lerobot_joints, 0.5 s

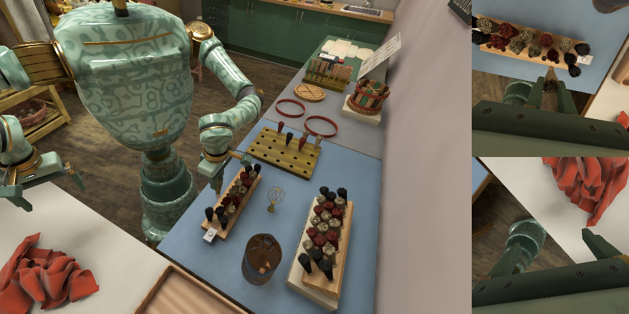R joints 118 83 -120 135 -123 101 -159, 312 -342 206, 1 0 -100, 0 -100 0, 110. L joints 70 13 -64 85 115 -136 140, 484 52 177, 0 2 -100, 44 -90 -2, 24. Torso joints 413. Base. Camera 827 -158 710, -54 44 -72, 57 82 6
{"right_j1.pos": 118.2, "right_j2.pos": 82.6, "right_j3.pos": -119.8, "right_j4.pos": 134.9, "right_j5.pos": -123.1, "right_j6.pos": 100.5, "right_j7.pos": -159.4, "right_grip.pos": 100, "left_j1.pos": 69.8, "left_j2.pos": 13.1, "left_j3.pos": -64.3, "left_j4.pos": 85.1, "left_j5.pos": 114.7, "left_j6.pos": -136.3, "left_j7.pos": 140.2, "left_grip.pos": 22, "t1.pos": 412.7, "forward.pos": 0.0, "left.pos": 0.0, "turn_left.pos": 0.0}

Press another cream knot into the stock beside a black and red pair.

{"right_j1.pos": 118.2, "right_j2.pos": 82.6, "right_j3.pos": -119.8, "right_j4.pos": 134.9, "right_j5.pos": -123.1, "right_j6.pos": 100.5, "right_j7.pos": -159.4, "right_grip.pos": 100, "left_j1.pos": 63.0, "left_j2.pos": 9.2, "left_j3.pos": -62.1, "left_j4.pos": 79.0, "left_j5.pos": 100.4, "left_j6.pos": -129.0, "left_j7.pos": 130.3, "left_grip.pos": 0, "t1.pos": 412.8, "forward.pos": 0.0, "left.pos": 0.0, "turn_left.pos": 0.0}
